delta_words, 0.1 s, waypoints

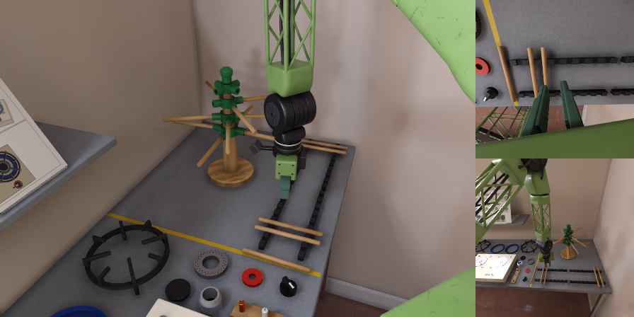R 106 589 735, 0 100 0, 15 0 99, 21. Base. Camera 688, -1 54 84, 100 3 0

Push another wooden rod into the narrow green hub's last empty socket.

R right 9 down 34 near 25 cw 10 B500500500
